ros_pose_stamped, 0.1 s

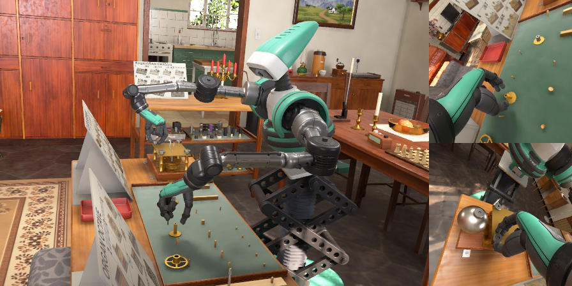R 589 -93 116, 0 0 -100, -98 21 0, 22, tips 15 28 125, 23 65 125, 7 65 125, -10 40 66, -21 39 60. L 528 504 63, 0 0 -100, -81 58 0, 30, tips 15 -24 124, 24 -69 125, 6 -69 125, -10 -40 66, -22 -39 60. Base. Camera 603 1579 595, -15 -95 -27, -99 13 8
right_pose: {position: {x: 0.5889, y: -0.0929, z: 0.1156}, orientation: {x: 0.627, y: -0.779, z: 0.002, w: 0.001}}
right_gripper: {position: 0.0218}
right_thumb: {thumb_x: 0.0146, thumb_y: 0.0278, thumb_z: 0.1246}
right_index: {index_x: 0.0234, index_y: 0.0648, index_z: 0.1254}
right_middle: {middle_x: 0.0067, middle_y: 0.0645, middle_z: 0.1250}
right_ring: {ring_x: -0.0098, ring_y: 0.0404, ring_z: 0.0659}
right_little: {little_x: -0.0214, little_y: 0.0387, little_z: 0.0599}
left_pose: {position: {x: 0.5279, y: 0.5044, z: 0.0632}, orientation: {x: 0.458, y: -0.889, z: 0.001, w: 0.001}}
left_gripper: {position: 0.0297}
left_thumb: {thumb_x: 0.0146, thumb_y: -0.0244, thumb_z: 0.1242}
left_index: {index_x: 0.0237, index_y: -0.0691, index_z: 0.1253}
left_middle: {middle_x: 0.0062, middle_y: -0.0690, middle_z: 0.1249}
left_ring: {ring_x: -0.0096, ring_y: -0.0403, ring_z: 0.0661}
left_little: {little_x: -0.0217, little_y: -0.0393, little_z: 0.0595}
base: {forward: 0.0000, left: 0.0000, turn_left: 0.000}

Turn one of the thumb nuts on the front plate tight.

right_pose: {position: {x: 0.5889, y: -0.0927, z: 0.1155}, orientation: {x: 0.625, y: -0.780, z: 0.002, w: 0.001}}
right_gripper: {position: 0.0174}
right_thumb: {thumb_x: 0.0156, thumb_y: 0.0276, thumb_z: 0.1246}
right_index: {index_x: 0.0234, index_y: 0.0599, index_z: 0.1254}
right_middle: {middle_x: 0.0067, middle_y: 0.0596, middle_z: 0.1251}
right_ring: {ring_x: -0.0098, ring_y: 0.0405, ring_z: 0.0658}
right_little: {little_x: -0.0210, little_y: 0.0392, little_z: 0.0595}
left_gripper: {position: 0.0299}
left_thumb: {thumb_x: 0.0149, thumb_y: -0.0247, thumb_z: 0.1243}
left_index: {index_x: 0.0232, index_y: -0.0691, index_z: 0.1255}
left_middle: {middle_x: 0.0062, middle_y: -0.0682, middle_z: 0.1247}
left_ring: {ring_x: -0.0096, ring_y: -0.0403, ring_z: 0.0658}
left_little: {little_x: -0.0216, little_y: -0.0393, little_z: 0.0596}
base: {forward: -0.0001, left: 0.0001, turn_left: 0.000}
